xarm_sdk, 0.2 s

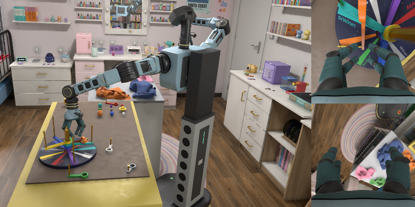R 353 -443 371, 0 0 -100, 0 100 0, 112, tips 19 -66 131, 19 66 131, -19 66 131, -19 -66 131. L 171 687 77, -17 8 -98, 9 99 6, 21, tips 19 19 131, 19 -19 131, -19 -19 131, -19 19 131. Base. Camera -990 1397 766, 62 -70 -36, -74 -67 5
right.set_servo_cartesian([353.3, -443.1, 371.0, -179.9, 0.1, -180.0])
right.set_gripper_position(850)
right.move_thumb(18.6, -65.9, 131.2)
right.move_index(18.6, 65.7, 131.2)
right.move_middle(-18.6, 65.7, 131.2)
right.move_ring(-18.6, -65.7, 131.2)
left.set_servo_cartesian([171.2, 687.3, 76.8, 176.3, -10.0, 175.7])
left.set_gripper_position(160)
left.move_thumb(18.6, 18.6, 130.9)
left.move_index(18.6, -18.6, 131.3)
left.move_middle(-18.6, -18.6, 131.0)
left.move_ring(-18.6, 18.5, 131.0)
base.move(0.0, 0.0, 0.0)

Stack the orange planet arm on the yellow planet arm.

right.set_servo_cartesian([353.3, -442.8, 371.2, -179.9, 0.1, -180.0])
left.set_servo_cartesian([168.5, 688.5, 57.7, 176.3, -10.0, 175.8])
left.move_thumb(18.7, 18.3, 130.9)
left.move_index(18.6, -18.4, 131.2)
left.move_middle(-18.6, -18.8, 131.0)
left.move_ring(-18.6, 18.2, 131.0)
base.move(0.0, -0.1, 0.0)
